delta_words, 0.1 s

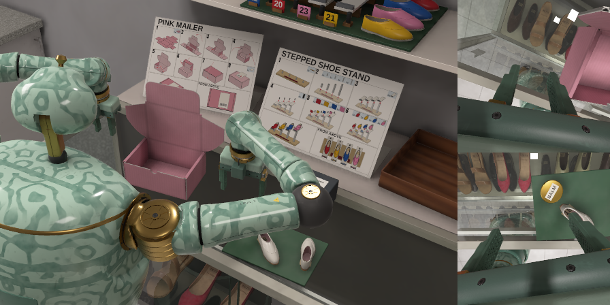R 56 962 1125, 2 100 6, 93 0 -36, 95. L -356 964 1399, 3 100 9, 93 0 -37, 40. Base. Camera 1105, 1 60 80, 100 -2 0

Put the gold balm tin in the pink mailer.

R right 25 up 4 near 29 tipnear 3 tipleft 1 open 5 L right 0 tipaway 0 B500500500
